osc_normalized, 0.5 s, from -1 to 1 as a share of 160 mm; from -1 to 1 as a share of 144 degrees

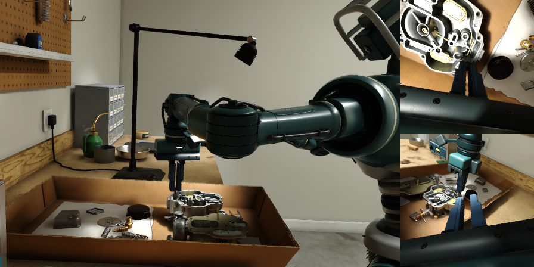R 409 217 178, 6 98 -21, 91 4 42, 12. L 406 396 87, 0 1 -100, 51 86 1, 6. Camera -231 1007 368, 67 -73 -16, -73 -68 6

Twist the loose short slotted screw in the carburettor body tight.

[0.000, 0.000, 0.000, 0.000, 0.000, 0.000, 0.78, 0.000, 0.000, 0.000, 0.001, 0.003, -0.413, 0.90]
